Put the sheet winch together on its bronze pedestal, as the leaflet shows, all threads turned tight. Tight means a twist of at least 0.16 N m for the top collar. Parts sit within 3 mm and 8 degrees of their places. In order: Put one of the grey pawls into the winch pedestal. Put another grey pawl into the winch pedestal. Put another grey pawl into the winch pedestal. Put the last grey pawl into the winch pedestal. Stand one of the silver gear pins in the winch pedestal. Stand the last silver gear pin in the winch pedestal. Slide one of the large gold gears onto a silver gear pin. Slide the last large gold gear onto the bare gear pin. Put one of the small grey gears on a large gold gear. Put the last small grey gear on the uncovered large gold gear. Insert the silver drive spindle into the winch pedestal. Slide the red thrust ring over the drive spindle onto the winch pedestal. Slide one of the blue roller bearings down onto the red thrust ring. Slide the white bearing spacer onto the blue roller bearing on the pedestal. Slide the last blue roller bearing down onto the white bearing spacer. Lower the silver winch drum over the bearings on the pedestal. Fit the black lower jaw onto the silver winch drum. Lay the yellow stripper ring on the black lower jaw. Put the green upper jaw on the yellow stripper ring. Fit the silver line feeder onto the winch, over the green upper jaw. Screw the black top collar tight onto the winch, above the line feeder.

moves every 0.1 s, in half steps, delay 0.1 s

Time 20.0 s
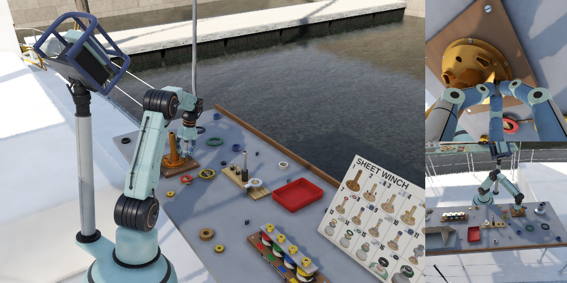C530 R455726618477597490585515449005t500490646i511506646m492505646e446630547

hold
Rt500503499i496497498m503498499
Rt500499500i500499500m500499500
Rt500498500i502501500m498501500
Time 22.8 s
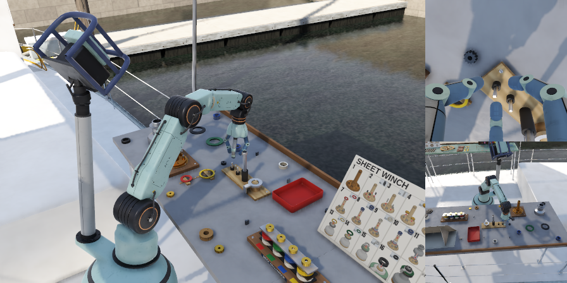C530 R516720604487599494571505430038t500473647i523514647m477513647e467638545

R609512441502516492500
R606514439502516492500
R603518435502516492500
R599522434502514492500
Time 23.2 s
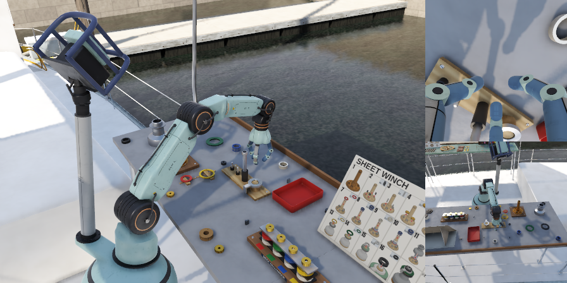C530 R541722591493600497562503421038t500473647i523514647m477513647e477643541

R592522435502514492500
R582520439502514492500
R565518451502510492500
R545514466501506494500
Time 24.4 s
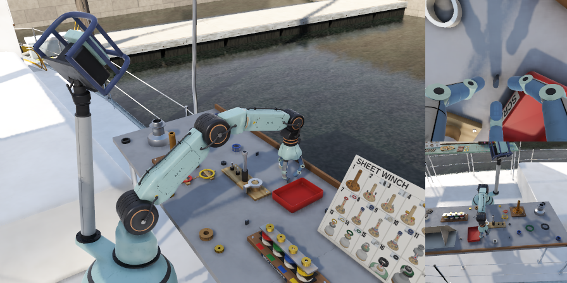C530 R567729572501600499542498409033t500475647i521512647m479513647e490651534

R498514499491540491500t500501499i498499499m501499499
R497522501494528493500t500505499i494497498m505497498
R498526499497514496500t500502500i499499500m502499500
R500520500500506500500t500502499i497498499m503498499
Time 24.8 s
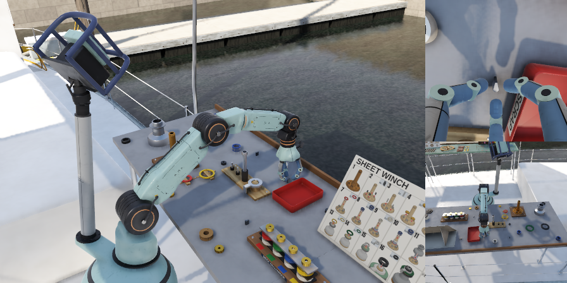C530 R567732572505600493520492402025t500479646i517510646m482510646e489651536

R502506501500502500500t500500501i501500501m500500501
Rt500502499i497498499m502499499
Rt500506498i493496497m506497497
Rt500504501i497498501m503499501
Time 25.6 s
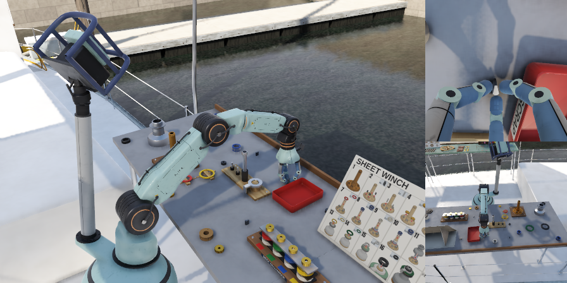C530 R567734571504600492515492401012t500486647i512507647m487508646e489652536

R500502500500500500500t500505500i495497500
Rt500499499i500500499m504498500
Rt500499499m504498500
Rt500504499i495496498m502499499
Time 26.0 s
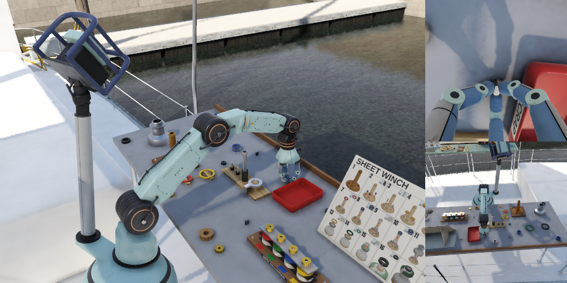C530 R567734571504600492515492401007t500488647i510506647m490506647e489652536

Rt500508498i490494496m505497497
Ri491495497m504498497
Ri492494496m504497497
Ri493494496m505497497
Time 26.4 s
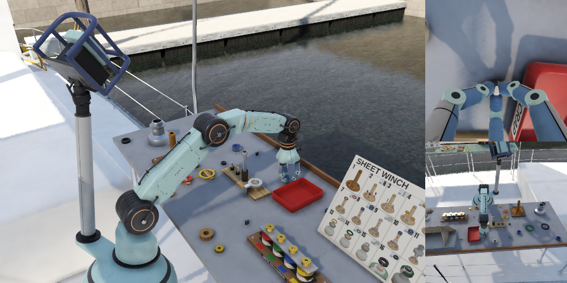C530 R567734571504600492515492401005t500490647i508506648m491505647e489652536

R502498501t500506497
R502482505
R503466512i493493495
R503470526500498500500m506497497
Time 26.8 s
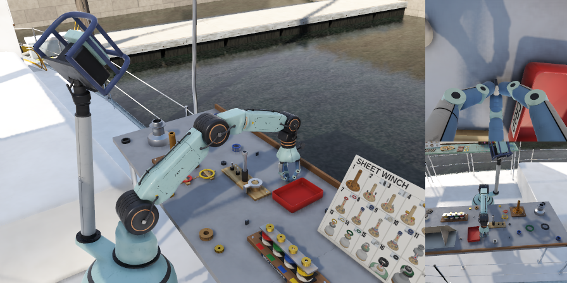C530 R567732572504600492515492401005t500490647i508506648m491505646e489652536

R496486538499492502500
R468496549496478503500
R437496559496466505500t500507496i492493495m506497496
R410492564495456506500
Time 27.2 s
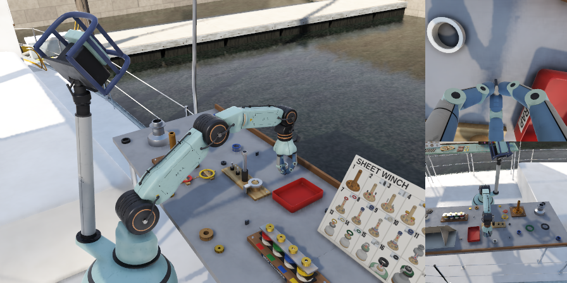C530 R565729579503600492522491403004t500490647i508506647m491505646e489654540

R401494562495452506500i492492495m506496496
R394494561494450508500
R395494559494452508500
R391494559495450511500t500508496i491492494
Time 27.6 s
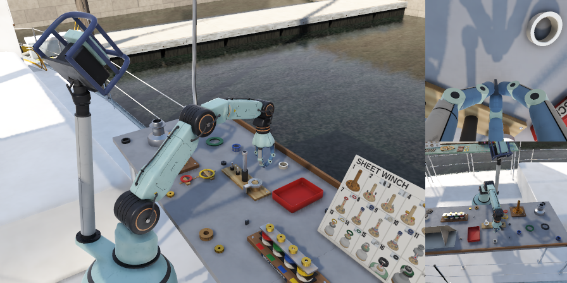C530 R544727593502599488555489417004t500490647i508506647m491505646e478647545

R392494556495450511500
R392494556495450511500
R395494555495452511500
R391494555497450512500
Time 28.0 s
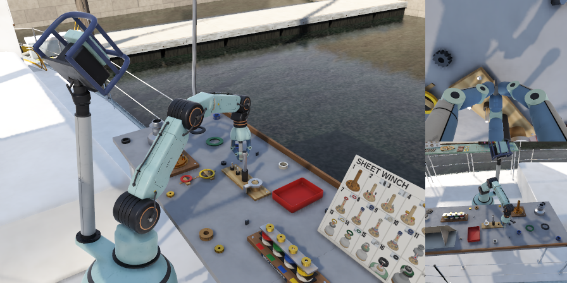C530 R517726607500599484585491448004t500490647i508506647m491505646e467642549

R389494554497450512500
R390494552497452512500
R392494551496452514500
R389494550496452514500
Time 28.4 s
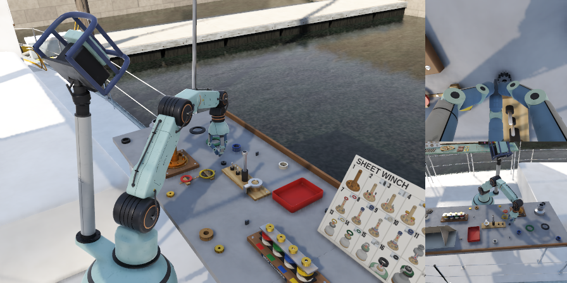C530 R496725618499598481598497479004t500490647i508506647m491505646e458641554

R388494547496452514500i492491495
R388494542498452514500
R389494539498452514500
R396494529499458513500
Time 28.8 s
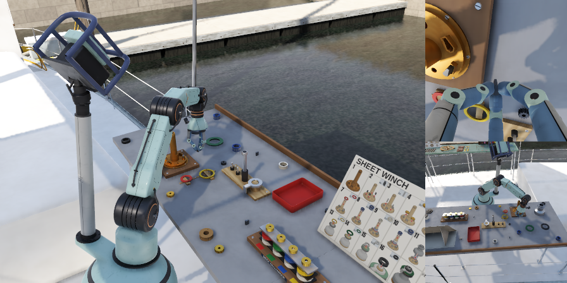C530 R468723629497597477598508521004t500490647i509505647m491505646e449643560

R412496514499466511500
R435498498498476508500
R459498488499488506500
R483498490
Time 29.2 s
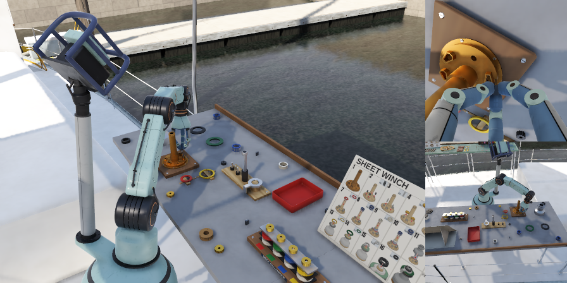C530 R451723631496597475590514542004t500490647i509505647m491505646e441643563

hold
hold
hold
hold
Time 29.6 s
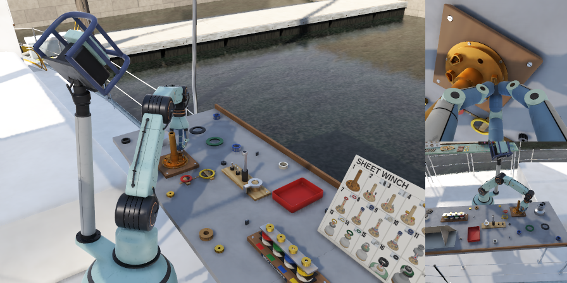C530 R450722630495597476589515543004t500490647i509505647m491505646e441641561

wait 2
R501504494
R502508490500498500500
R504508491i492491494m506497497
R505508494
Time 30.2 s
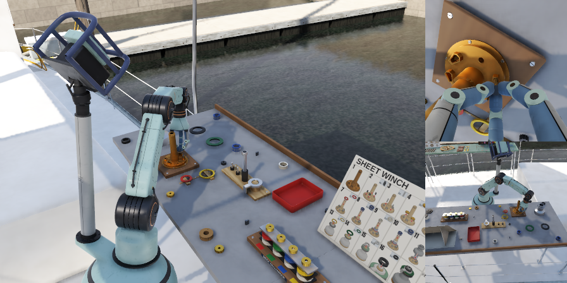C530 R450723629495597475589515543004t500490647i509505647m491505646e441641561

R504506497
R502506496
R501506498
R499504502
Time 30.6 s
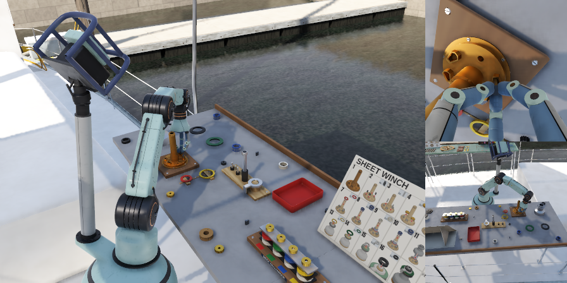C530 R451725628495597475589515543004t500490647i508505647m491505646e441640560

R498504504
hold
R496504498
R495504496
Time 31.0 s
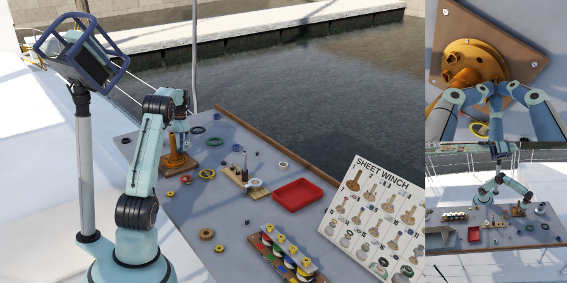C530 R450726629495597475589515543004t500490647i509505647m491505646e441641561

R499504493
R502504492i492490494m505497497
R502504492
R499504493498500499500
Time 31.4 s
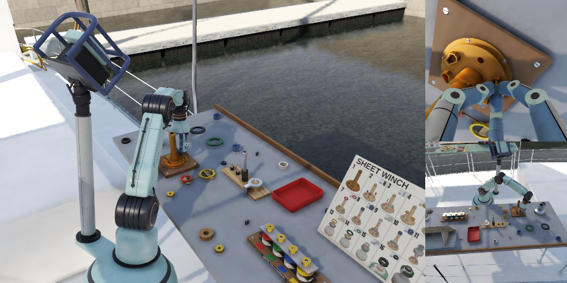C530 R450726628495597476589515543004t500490647i509505647m492505646e441640560

hold
hold
Rt500506497i493492495m503498498
Rt500502499i497497499m501499500
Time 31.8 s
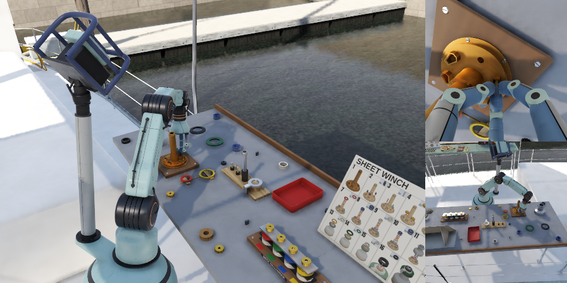C530 R450726628496597476589515543005t500490647i510506647m492505646e441639560

Rt500499500i501500500m499500500
R500502496t500497500i503501500m497501500
Rt500495500i504502500m495502500
Rt500495500i505502499m495503500
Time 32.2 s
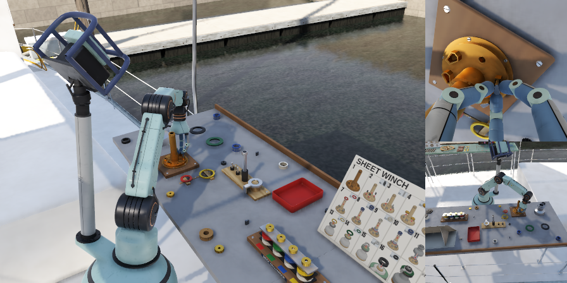C530 R450726627496597475589515543009t500488647i512507648m490506646e441639560

hold
Rt500496500i502501499
Rt500496501i500500499m499500501
Rt500496501i499499500
Rt500495502
hold
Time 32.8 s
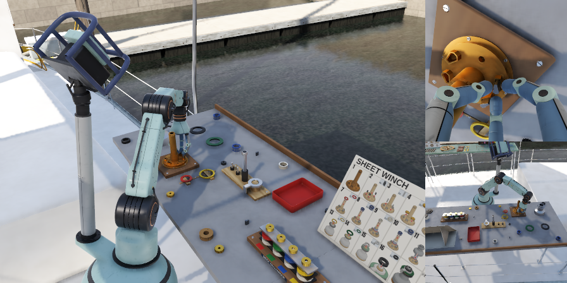C530 R450727627496597475589515543016t500485646i515508647m485508647e441640560

Rt500495502
R499498502t500488502i505503500m495503500
R505482509t500482502i509505500m491505500
R515466520t500481501i508505500m492505500
R541466530504504497500t500485501
R571476537506510496500t500498500
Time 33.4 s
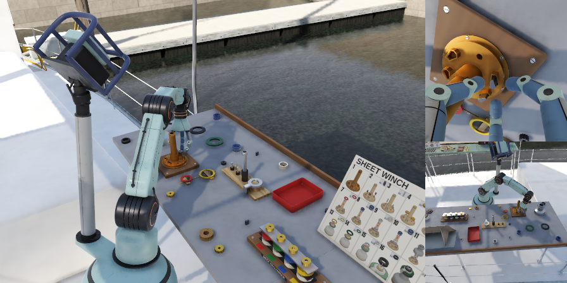C530 R452723629496597475589515543037t500470647i522512647m479512647e441641561

R595490538509514495500t500506500
R612498535511516494500t500508499
R618500526514518493500
R619500520514518493500
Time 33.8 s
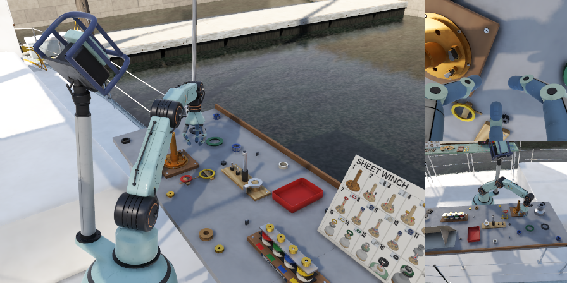C530 R472720637497598481593510535040t500471647i524513647m477513647e449649566

R623500511514518493500
R623502502514518493500
R621506492513518495500
R621512482513520495500
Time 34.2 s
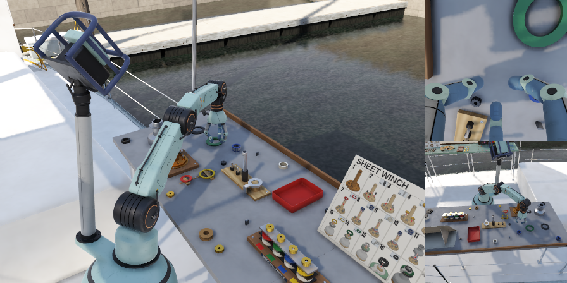C530 R498720640499600492597503522038t500473646i524514647m477513647e460657567

R617520475513518495500
R614524469515518496500
R601526468512516497500
R585524469510514498500
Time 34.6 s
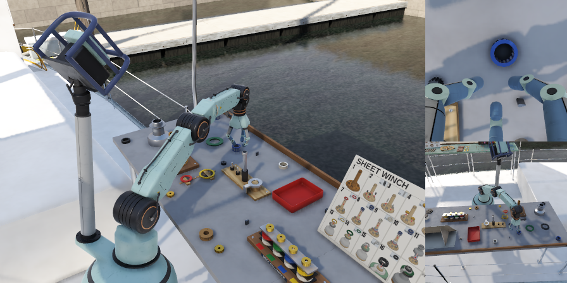C530 R524724635501600502600499508038t500473646i524514647m477513647e473663563

R564518477508510497500
R541512484505506498500
R519506491
R505502498
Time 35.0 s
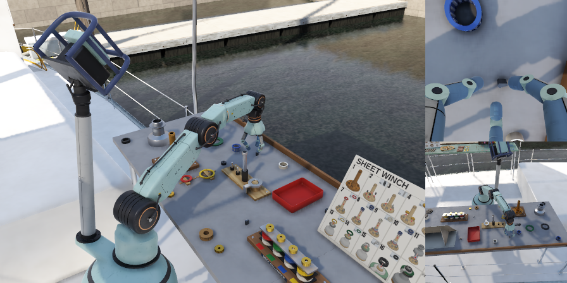C530 R539728629502600508600498500038t500473646i524514647m477513647e480666559

hold
hold
R499500502500516500500t500504500i495497500m505497500
R501502503499536502500
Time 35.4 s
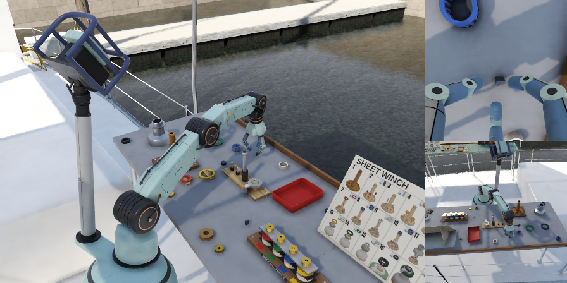C530 R540729629503600508600498498038t500473646i523513647m477513647e480666559

R501502503501552503500t500504500m505497500
R501504503501566503500t500504500i496498500m503498500
R499504502501570503500t500502500i497498499m503498499
R501504503501572503500t500505498i493496497m507496497
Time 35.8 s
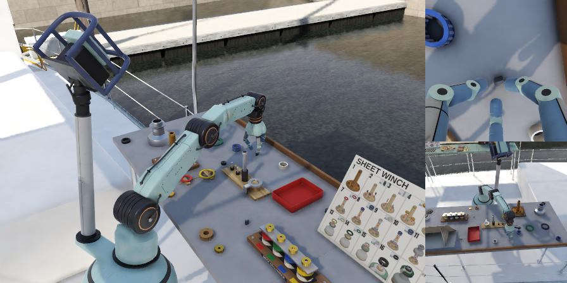C530 R540729629504600507593499463027t500478646i518511647m482510647e480667560

R501504503501572503500t500501500i498499499m503499499
R501504503501572503500t500504499i495497498m505497498
R501504503502572501500t500498501i503502501m497502501
R501504503502570501500t500499501i503502502
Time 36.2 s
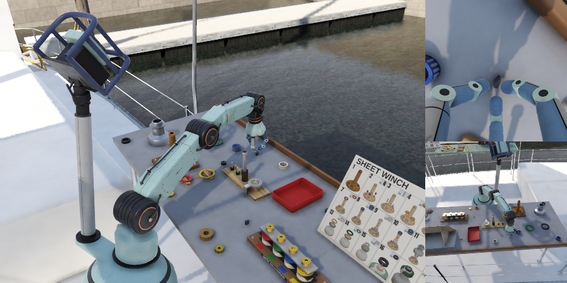C530 R540730630506600505554501416016t500482646i513508645m487507645e480669561

R499504502502558501500t500499501
R499506502502544501500m498501501
R502516501503528499500
R502524501503514499500
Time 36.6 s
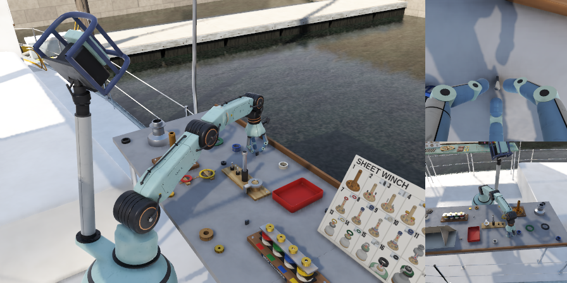C530 R540731630507600504517503401023t500480647i517510647m484510646e479670561

R500516500500506500500
R500506500
hold
hold
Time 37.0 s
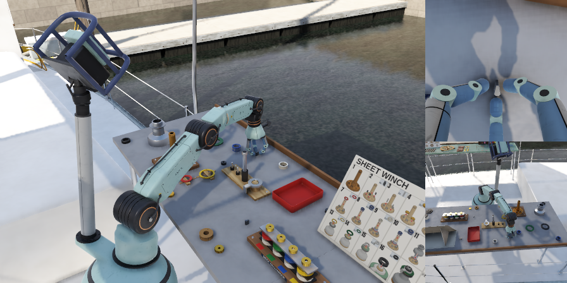C530 R540734630508600504513503401023t500481647i517510647m483510646e479669561

R501500498t500505500i495497500m504498500
R502500496502500501500
R502500496t500505500i495497500m504497500
Rt500505500i495497500m504497500
Rt500505500i495497500m504497500
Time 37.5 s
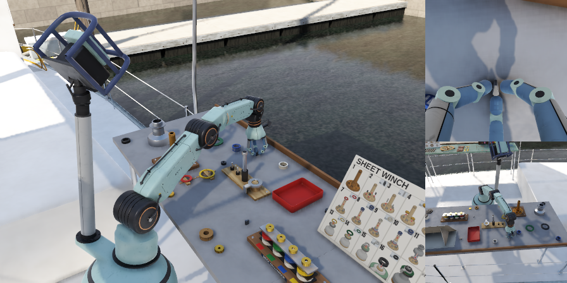C530 R541734630508600505513504401015t500485647i513508647m486508647e479668561

Rt500505500i495497500m505498500
Rt500501500i499499499m505497500
Rt500503498i495497497m504498498
Rt500506496i491494494m507496495
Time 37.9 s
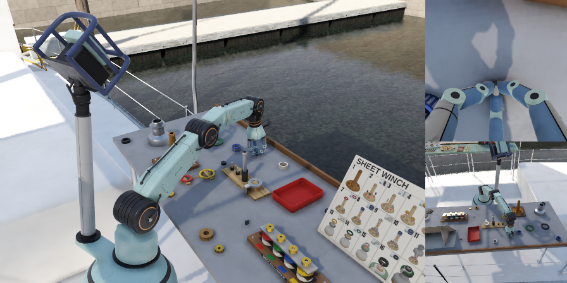C530 R541734630507600505513504401007t500489647i510506648m490506648e479668561

Rt500506497i492496496m505497496
Rt500505498
hold
R500496500
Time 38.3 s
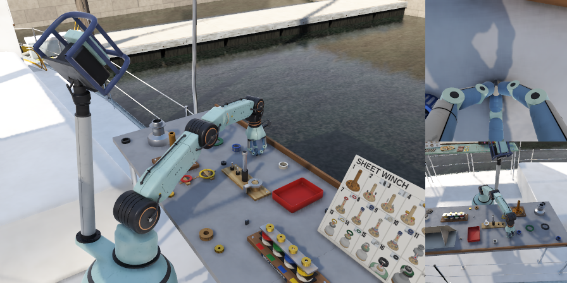C530 R541735630507600505513504401005t500489647i509505647m490505646e479668561

R495478496500496500500
R486460491500488500500
R468460478499470497500
R446470464500452496500
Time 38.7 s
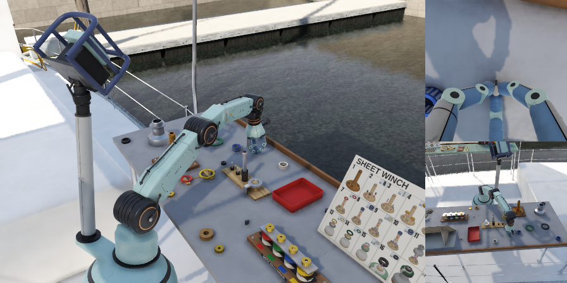C530 R539730629507600505517504401005t500489647i509505647m490505647e478664560

R424470454498436495500
R408472446497424492500t500506497i493494495m507496496
R400478449495418491500i492494495
R398482450495416491500t500507497i491494495m508496496
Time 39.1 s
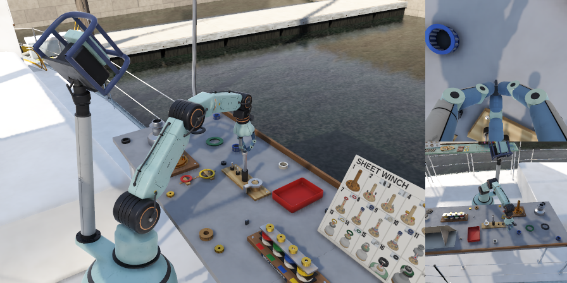C530 R524724620509599508558501419005t500489647i509505647m490505646e466641548

R398486454493416490500
R397486456492416489500
R397490461490418489500
R396492463490420489500
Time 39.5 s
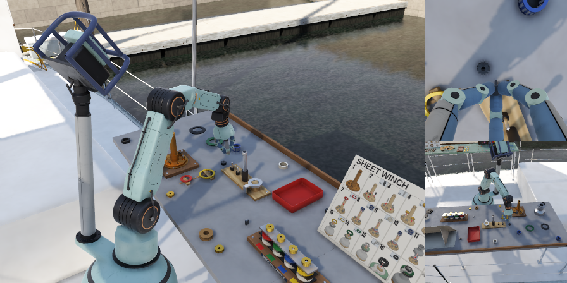C530 R502720610512599511595492470005t500490647i509505647m491505646e451625535

R395492464488420488500
R399494466488420488500
R397496470486420487500
R398496472486420487500
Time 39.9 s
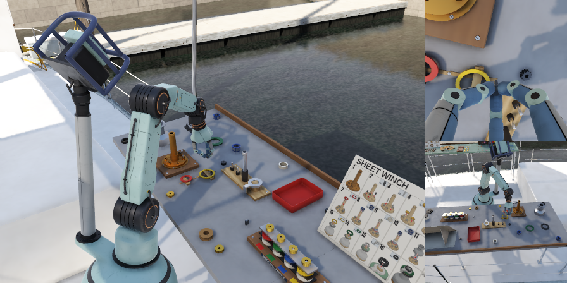C530 R479718603516598511593482532005t500490647i509505647m491505646e441617523

R403496477486420487500
R405498482484420486500
R414500491482422487500
R420502496482420487500
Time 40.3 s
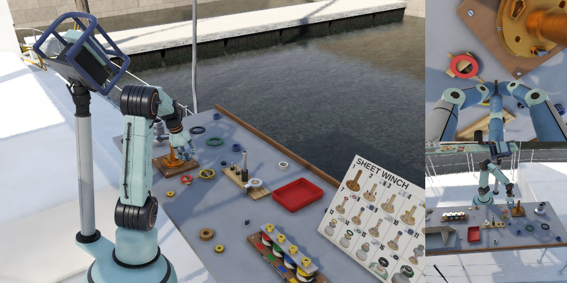C530 R457717597520597512555479581005t500490647i509505647m491505646e436614514

R427504506481420489500
R435504512483422490500
R442508521481420489500
R450508532481420489500
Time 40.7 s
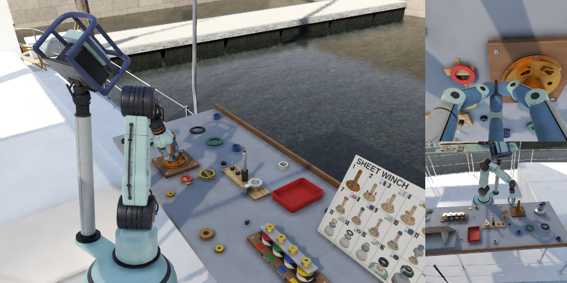C530 R441717598523597511496489599005t500490647i509505647m491505646e435614515

R460510543480418491500
R470512550480424491500
R481514555482428492500
R490512555485438495500
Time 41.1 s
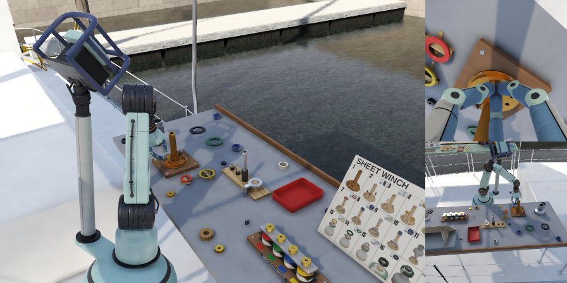C530 R432720607524597510440506580005t500490647i509505647m491505646e432617526

R499510546488454497500i492493495m507495496
R502508534493468497500
R501504516496484498500
hold
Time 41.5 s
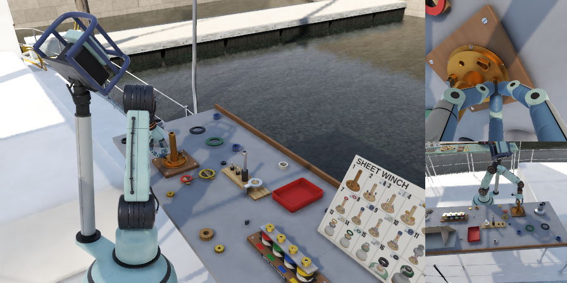C530 R431722617523597509416515552005t500490647i509505647m491505646e431620535

hold
hold
hold
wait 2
R501502503502500501500
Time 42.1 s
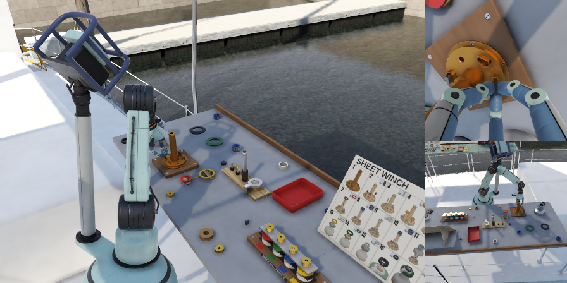C530 R431722617523597509415515550005t500490647i509505647m491505646e431621535

R504506506
R504508506
R502508505
R502506505
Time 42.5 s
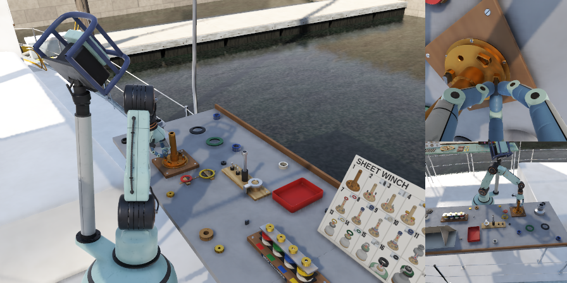C530 R431724619523597510415515550005t500490647i509505647m491505646e431621536

R501506503
hold
R498504499
R499504497
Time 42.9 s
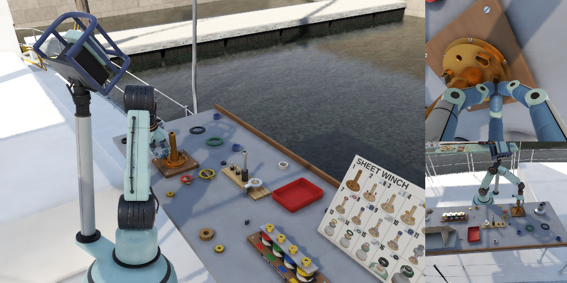C530 R432725619523597510415515550005t500490647i509505647m491505646e431621537

R499504497
R501504498
R504504500
R507504503
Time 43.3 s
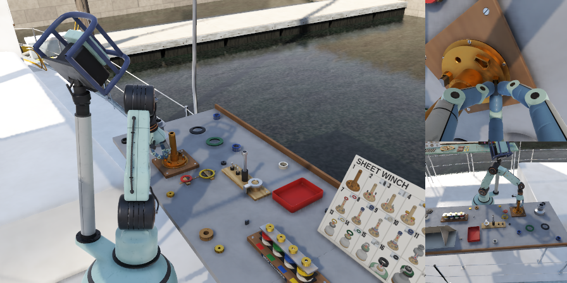C530 R432726619523597510415515550005t500490647i509505647m491505646e431621537

R507504508
R506504507
R505504504501500498500
R505502503t501507496m505496497
